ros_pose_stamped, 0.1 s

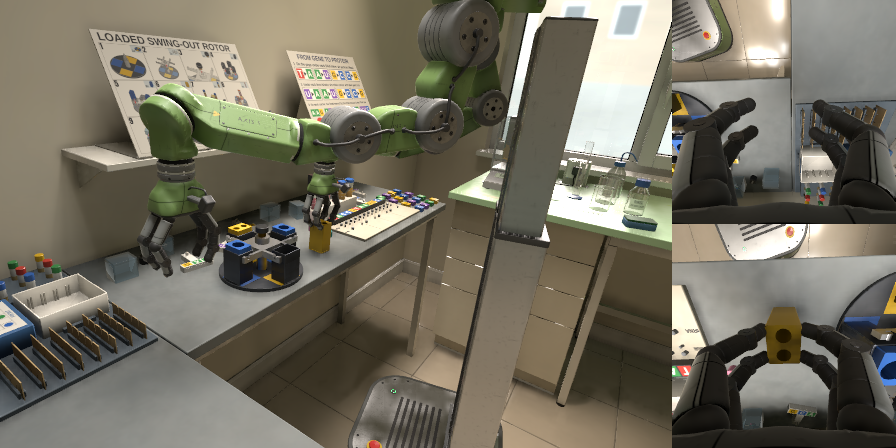R 407 15 95, 0 0 -100, 26 97 1, 33, tips 19 -24 146, 18 24 145, -18 24 146, -18 -25 145. L 462 539 185, -1 0 -100, 31 95 0, 63, tips 18 39 146, 18 -40 146, -18 -40 147, -18 39 146. Base. Camera -13 1083 527, 31 -88 -35, -93 -35 7
right_pose: {position: {x: 0.4066, y: 0.0147, z: 0.0954}, orientation: {x: 0.130, y: 0.992, z: 0.002, w: 0.002}}
right_gripper: {position: 0.0328}
right_thumb: {thumb_x: 0.0186, thumb_y: -0.0245, thumb_z: 0.1457}
right_index: {index_x: 0.0184, index_y: 0.0243, index_z: 0.1454}
right_middle: {middle_x: -0.0184, middle_y: 0.0240, middle_z: 0.1456}
right_ring: {ring_x: -0.0184, ring_y: -0.0248, ring_z: 0.1455}
left_pose: {position: {x: 0.4618, y: 0.5386, z: 0.1850}, orientation: {x: -0.159, y: -0.987, z: 0.000, w: 0.004}}
left_gripper: {position: 0.0630}
left_thumb: {thumb_x: 0.0183, thumb_y: 0.0393, thumb_z: 0.1464}
left_index: {index_x: 0.0184, index_y: -0.0397, index_z: 0.1465}
left_middle: {middle_x: -0.0184, middle_y: -0.0397, middle_z: 0.1468}
left_ring: {ring_x: -0.0184, ring_y: 0.0395, ring_z: 0.1464}
base: {forward: 0.0000, left: 0.0000, turn_left: 0.000}

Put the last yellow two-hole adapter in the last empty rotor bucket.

right_pose: {position: {x: 0.3965, y: 0.0178, z: 0.1247}, orientation: {x: 0.069, y: 0.998, z: 0.002, w: 0.001}}
right_gripper: {position: 0.0181}
right_thumb: {thumb_x: 0.0186, thumb_y: -0.0034, thumb_z: 0.1371}
right_index: {index_x: 0.0184, index_y: -0.0047, index_z: 0.1333}
right_middle: {middle_x: -0.0184, middle_y: -0.0049, middle_z: 0.1336}
right_ring: {ring_x: -0.0184, ring_y: 0.0045, ring_z: 0.1330}
left_pose: {position: {x: 0.4616, y: 0.5385, z: 0.1852}, orientation: {x: -0.159, y: -0.987, z: 0.000, w: 0.003}}
left_gripper: {position: 0.0632}
left_thumb: {thumb_x: 0.0183, thumb_y: 0.0395, thumb_z: 0.1464}
left_middle: {middle_x: -0.0184, middle_y: -0.0394, middle_z: 0.1467}
left_ring: {ring_x: -0.0184, ring_y: 0.0398, ring_z: 0.1464}
base: {forward: -0.0001, left: 0.0001, turn_left: 0.000}
